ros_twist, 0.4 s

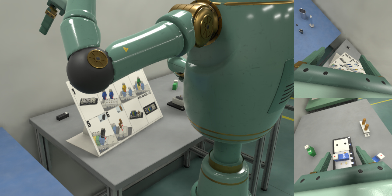R 384 -355 113, -3 -76 -65, -100 4 0, 78. L 362 424 510, 72 2 -70, 36 -87 35, 110. Base. Camera -398 891 624, 61 -69 -38, -75 -66 0

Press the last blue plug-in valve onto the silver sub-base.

right_twist: {linear: {x: -0.171, y: 0.042, z: -0.021}, angular: {x: 0.00, y: 0.01, z: 0.57}}
right_gripper: {position: 0.078}
left_twist: {linear: {x: 0.000, y: 0.000, z: 0.000}, angular: {x: 0.00, y: 0.00, z: 0.00}}
left_gripper: {position: 0.110}
cmd_vel: {linear: {x: 0.000, y: 0.000}, angular: {z: 0.000}}
